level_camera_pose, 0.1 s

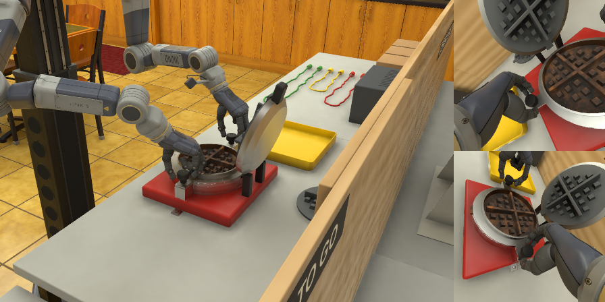R -96 580 964, 0 100 0, 93 0 36, 36, tips 15 21 124, 23 72 125, 6 72 126, -9 40 66, -21 39 59. L 28 579 1187, -1 100 0, -84 -1 54, 35, tips 15 -22 124, 24 -72 125, 7 -72 125, -10 -41 66, -22 -40 59. Base. Camera 1484, 1 47 88, 100 -3 0
R476645491500600500593500536036t500500500i500500500m500500500r500500500l500500500 L507645547499600500416499554035t500500500i500500500m500500500r500500500l500500500 B500500500

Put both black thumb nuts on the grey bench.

R476645491500600500600500501036t501501500m499500500l500500499 L507645547500600500441500581035m501500500r500500499l500500499
